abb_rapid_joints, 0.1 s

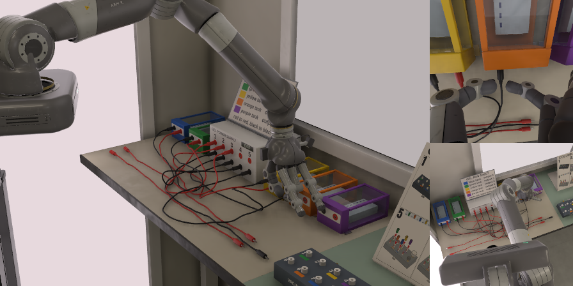R joints -31 75 -42 82 45 52 26, 687 24 822, 4 -6 -100, 34 -94 7, 14, tips 0 -20 158, 30 124 158, 0 18 160, -30 123 159. Torso joints 887. Base. Camera 293 -1493 1590, 13 92 -36, 99 -14 -1
MoveAbsJ [-31.2,74.7,-42.3,81.8,44.8,51.6,25.7], vmax, fine, tool0;
g_MoveTo 14.3;
Set_thumb [0.0,-19.9,158.0];
Set_index [30.3,123.6,157.9];
Set_middle [0.0,17.7,160.1];
Set_ring [-30.3,122.6,158.9];
Set_torso [887.2];
Set_base [0.0,0.0,0.0];

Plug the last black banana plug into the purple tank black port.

MoveAbsJ [-31.3,74.5,-42.3,82.3,45.0,51.5,25.9], vmax, fine, tool0;
g_MoveTo 15.7;
Set_thumb [0.0,-20.3,158.3];
Set_index [30.3,125.0,156.7];
Set_middle [0.0,19.1,160.3];
Set_ring [-30.3,124.7,157.6];
